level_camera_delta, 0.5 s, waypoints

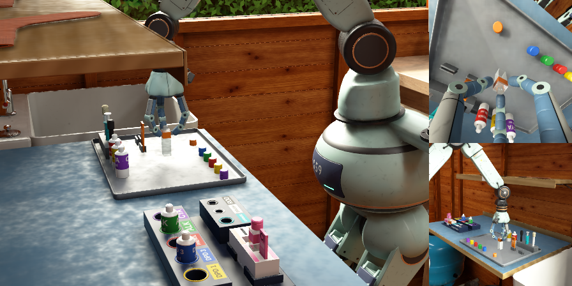R -126 439 1423, 0 100 0, 31 0 -95, 32, tips 0 -23 146, 21 12 147, -21 12 146. Base. Camera 512, 0 32 95, 100 1 0

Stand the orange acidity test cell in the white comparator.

R500508500500500500492t500504500i496497500m503498500 B500500500
